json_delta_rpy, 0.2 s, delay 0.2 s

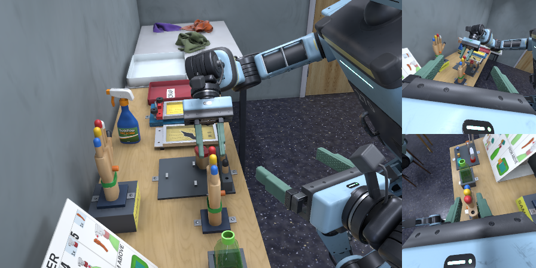R 525 88 195, 0 75 -67, 100 0 -1, 35. L 413 308 305, 40 -91 -8, -91 -40 -6, 110. Base. Camera 574 744 636, -4 -86 -51, -100 7 -5

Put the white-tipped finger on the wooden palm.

{"right": {"position": {"x": -0.4, "y": -5.2, "z": 7.1}}}
